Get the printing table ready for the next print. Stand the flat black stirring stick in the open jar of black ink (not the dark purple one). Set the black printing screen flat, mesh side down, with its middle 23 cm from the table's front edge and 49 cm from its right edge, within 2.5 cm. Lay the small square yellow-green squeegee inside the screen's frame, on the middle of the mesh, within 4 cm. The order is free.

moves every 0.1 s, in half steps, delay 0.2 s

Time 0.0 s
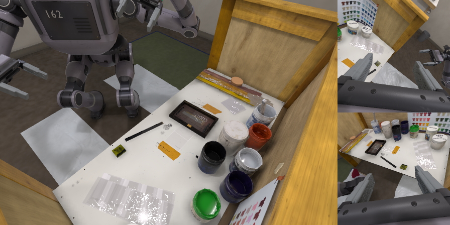C549 R387595362585551488485503401094e304612411 L474551391460550423409469527094e530581461

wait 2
L504502496500502500500
L509506488500504498500
L515510481500506498500
L521514475498510498500
L528520469498512498500
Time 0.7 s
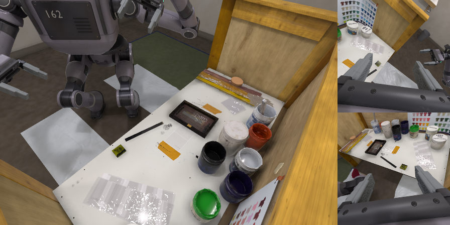C549 R387596362585551488485503401094e304612411 L475552389458551424409470530094e530582461

L534530462498514496500
L538542456496514496500
L542556452496516494500
L544570452496516494500
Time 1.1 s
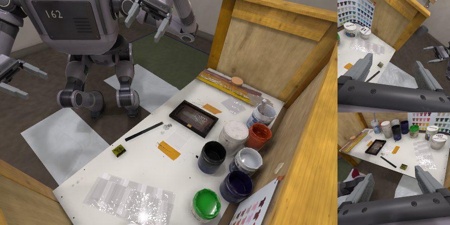C549 R387595362585551488485503401094e304612411 L482559381452550428412472539094e528588461

L546586452494518492500
L546602454494518492500
L542620458495518490500
L536636464497518488500
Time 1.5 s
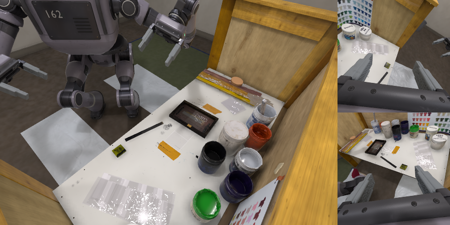C549 R387595362585551488485503401094e304612411 L491574372446550433416478550094e525595461

L527646475497520488500
L521654487497520488500
L512660499497520486500
L502656510497520486500
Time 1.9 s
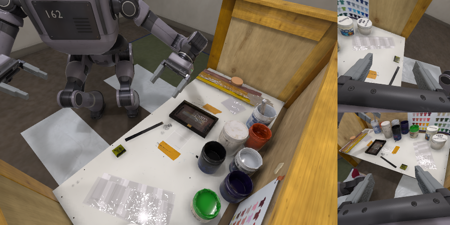C549 R387596362585551488485503401094e304612411 L498609365440554441424486564094e517607463

L493654522497520488500
L487646529499520488500
L480634535499520488500
L478618539498520490500
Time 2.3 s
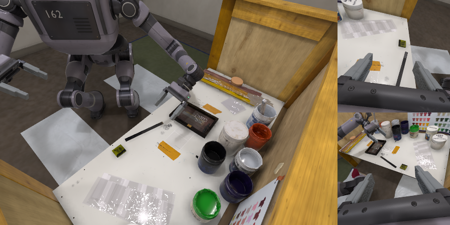C549 R387596362585551488485503401094e304612411 L496642369436558449434494575094e510614466

L478600539498518492500
L478584537498516494500
L483562529500512494500
L487542521500508496500
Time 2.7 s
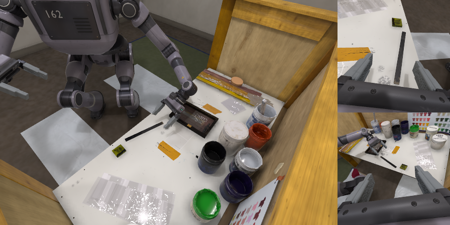C549 R387596362585551488485503401094e304612411 L491665377433561457445499584094e505618469

L493524514
L498510506
hold
hold
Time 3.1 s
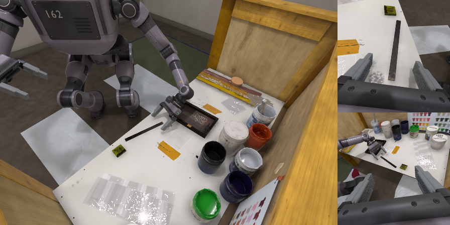C549 R387596362585551488485503401094e304612411 L490671381433562459448500586094e504619469

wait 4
L500500500500500500460
L502506500500500500460
L502510502500500500460
L500510502
L500510502
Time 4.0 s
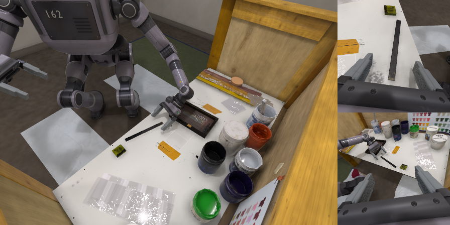C549 R387596362585551488485503401094e304612411 L490672381433562459448500586094e504620469

L502510502500500500460
L502510502
L502510502
L500510500
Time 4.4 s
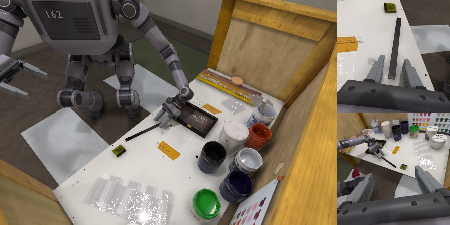C549 R387596362585551488485503401094e304612411 L490674381433562459448500586037e503620469

L500508500
L500500500
hold
hold
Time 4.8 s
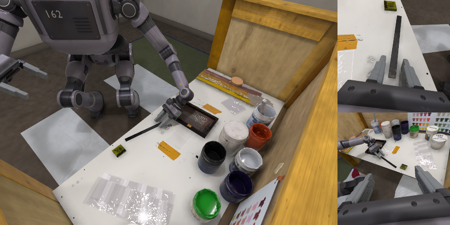C549 R387596362585551488485503401094e304612411 L490675381433562460448500586037e503620469

hold
hold
hold
hold
L500500500500500500463
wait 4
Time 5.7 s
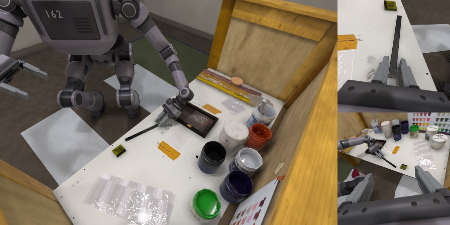C549 R387595362585551488485503401094e304612411 L490675381433562459448500586016e503620469

hold
L500498500
L498486500
L498474500
L500462500
L500456500
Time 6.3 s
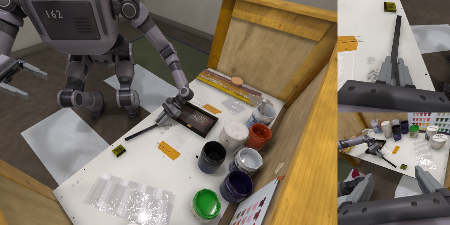C549 R387595362585551488485503401094e304612411 L490672381433562459448500586016e504619470

L500470500
hold
hold
hold
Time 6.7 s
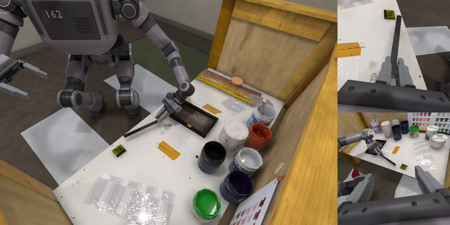C549 R387596362585551488485503401094e304612411 L490666381433562459448500586016e506617471

hold
L504492496496502496500
L508482490490504492500
L519466483481506483500
L527452475471506475500
L531438472468508468500
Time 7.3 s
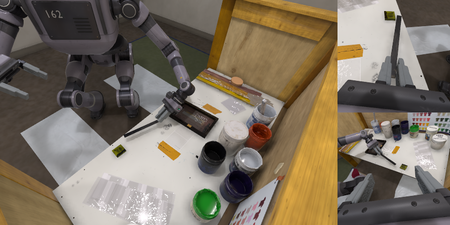C549 R387596362585551488485503401094e304612411 L491664380435563458450507586016e507616472

L534432468466510464500e514486507
L538426466466512460500e516484503
L538426468468512460500
L536424468470512458500
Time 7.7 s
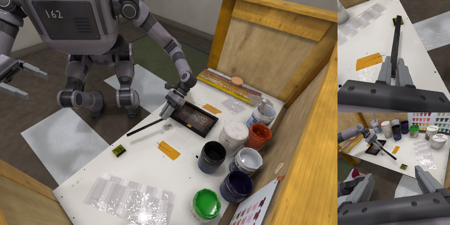C549 R387595362585551488485503401094e304612411 L498652374446565447459535584016e510614473

L536424468474512457500
L538424468476512457500
L538424468478512455500
L538426468480512455500
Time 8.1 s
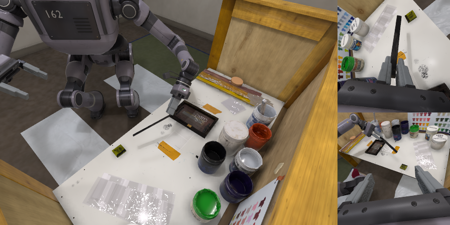C549 R387596362585551488485503401094e304612411 L506636367462567437482562576016e515608473

L538428468482512453500
L538432470484512453500e523464477
L538434470486512451500e523462477
L538440470490512451500e525456475
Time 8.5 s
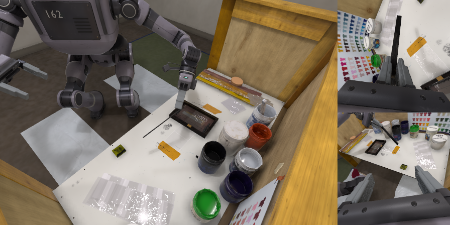C549 R387595362585551488485503401094e304612411 L515618359481567428517574565016e522598468

L538442470492512450500
L540446470494510450500
L540452470496510450500
L540460470499510448500
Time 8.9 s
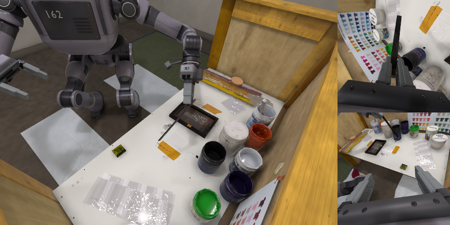C549 R387596362585551488485503401094e304612411 L523605353499566425549566557016e528588463

L539464472501510448500e507470472
L539470472505510448500e500490466
L539478474509508448500
L537488474510506450500
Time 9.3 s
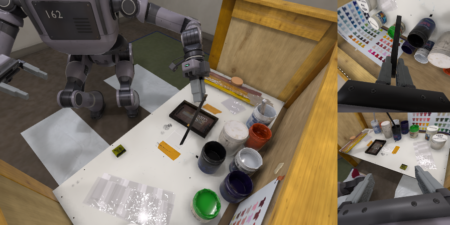C549 R387595362585551488485503401094e304612411 L532596346519562424574542552016e530581456

L533496476510506454500
L527514479510504464500
L519532485507504474500
L512554491
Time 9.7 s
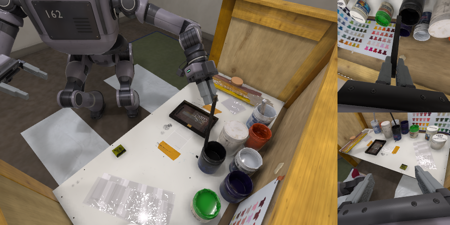C549 R387596362585551488485503401094e304612411 L539594341535559427586512550016e528582451

L506574494500500496500
L504588494
L502592494
L504590494e482540499
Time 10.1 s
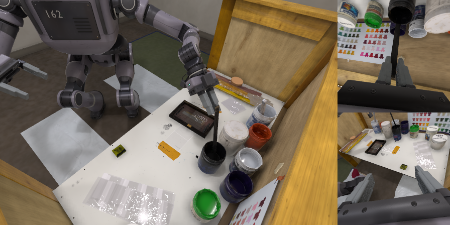C549 R387596362585551488485503401094e304612411 L542607339541557428587500549016e526587450

L502582494
L502566496
L500550500
L500530502
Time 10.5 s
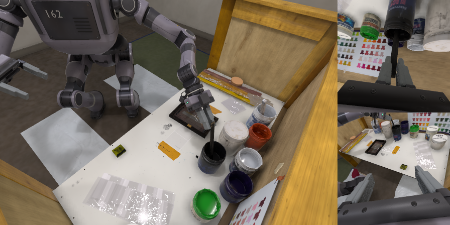C549 R387595362585551488485503401094e304612411 L543626337541557428587500549016e523595449

L500516500
hold
L500502500
hold
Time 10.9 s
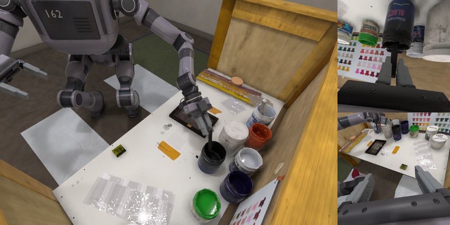C549 R387596362585551488485503401094e304612411 L543632337541557428587500549016e522597449

hold
hold
hold
hold
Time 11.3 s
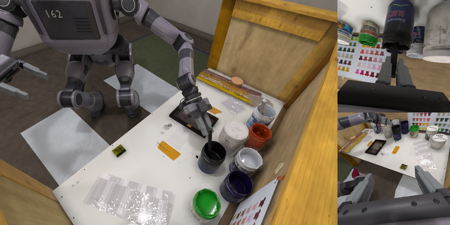C549 R387596362585551488485503401094e304612411 L543632337541557428587500549016e522597449

hold
L498502502
L498504504
L496506506
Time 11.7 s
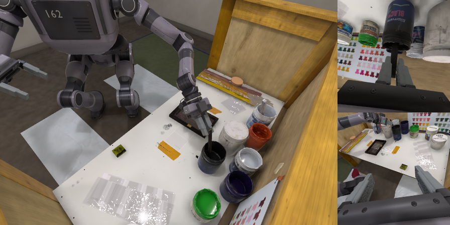C549 R387596362585551488485503401094e304612411 L543632337541557428587500549016e522597449

L496506508
L498506506
L500506502
L500508500
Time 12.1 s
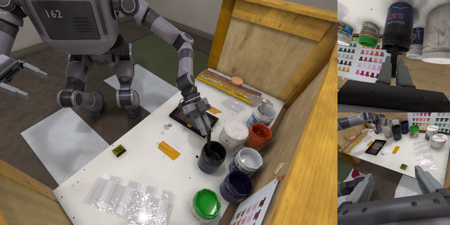C549 R387596362585551488485503401094e304612411 L542633339541557428587500549016e522597451

L498510500502500500500
L500500500500500500500
L500500500502500502500
hold
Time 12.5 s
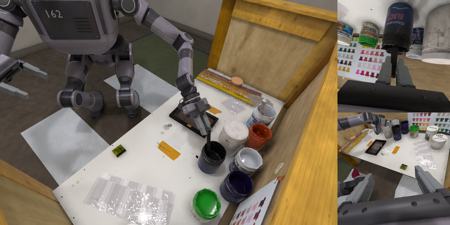C549 R387595362585551488485503401094e304612411 L542633339541556428587499549016e522597451

hold
hold
hold
L500502500500500500524
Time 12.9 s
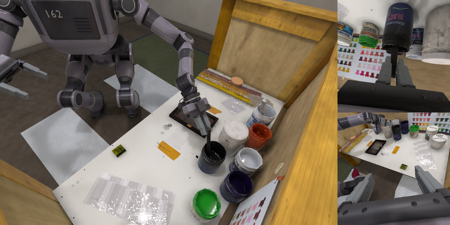C549 R387596362585551488485503401094e304612411 L542633339541557428587500549016e522597450

hold
hold
hold
hold
